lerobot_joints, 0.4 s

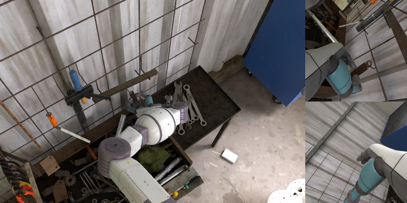R joints 86 38 -25 138 -140 67 -53, 645 -29 713, 32 95 -1, 95 -32 -3, 119, tips 21 -14 152, 30 130 154, 6 130 155. L joints 93 50 -93 84 13 -108 -139, 774 568 146, 70 68 -19, 71 -67 23, 9, tips 24 -37 134, 26 -76 135, 9 -56 79. Torso joints 356. Camera 60 396 1495, 46 5 -89, 16 -99 3
{"right_j1.pos": 86.3, "right_j2.pos": 38.1, "right_j3.pos": -24.7, "right_j4.pos": 138.1, "right_j5.pos": -140.4, "right_j6.pos": 67.5, "right_j7.pos": -52.8, "right_grip.pos": 100, "right_thumb_x.pos": 21.3, "right_thumb_y.pos": -13.6, "right_thumb_z.pos": 151.9, "right_index_x.pos": 29.9, "right_index_y.pos": 129.6, "right_index_z.pos": 153.6, "right_middle_x.pos": 5.8, "right_middle_y.pos": 130.2, "right_middle_z.pos": 154.5, "left_j1.pos": 93.2, "left_j2.pos": 49.8, "left_j3.pos": -93.3, "left_j4.pos": 84.4, "left_j5.pos": 12.9, "left_j6.pos": -108.2, "left_j7.pos": -139.5, "left_grip.pos": 7, "left_thumb_x.pos": 23.9, "left_thumb_y.pos": -36.8, "left_thumb_z.pos": 133.9, "left_index_x.pos": 26.4, "left_index_y.pos": -76.2, "left_index_z.pos": 135.1, "left_middle_x.pos": 8.7, "left_middle_y.pos": -56.1, "left_middle_z.pos": 78.9, "t1.pos": 356.1}

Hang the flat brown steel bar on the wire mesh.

{"right_j1.pos": 86.3, "right_j2.pos": 38.1, "right_j3.pos": -24.7, "right_j4.pos": 138.1, "right_j5.pos": -140.4, "right_j6.pos": 67.4, "right_j7.pos": -52.8, "right_grip.pos": 100, "right_thumb_x.pos": 21.2, "right_thumb_y.pos": -13.5, "right_thumb_z.pos": 151.9, "right_index_x.pos": 30.0, "right_index_y.pos": 129.5, "right_index_z.pos": 153.6, "right_middle_x.pos": 5.7, "right_middle_y.pos": 130.2, "right_middle_z.pos": 154.5, "left_j1.pos": 93.0, "left_j2.pos": 49.7, "left_j3.pos": -93.4, "left_j4.pos": 83.2, "left_j5.pos": 12.8, "left_j6.pos": -107.1, "left_j7.pos": -139.6, "left_grip.pos": 0, "left_thumb_x.pos": 25.3, "left_thumb_y.pos": -50.7, "left_thumb_z.pos": 127.8, "left_index_x.pos": 28.5, "left_index_y.pos": -63.2, "left_index_z.pos": 128.8, "left_middle_x.pos": 8.7, "left_middle_y.pos": -56.2, "left_middle_z.pos": 79.0, "t1.pos": 356.2}
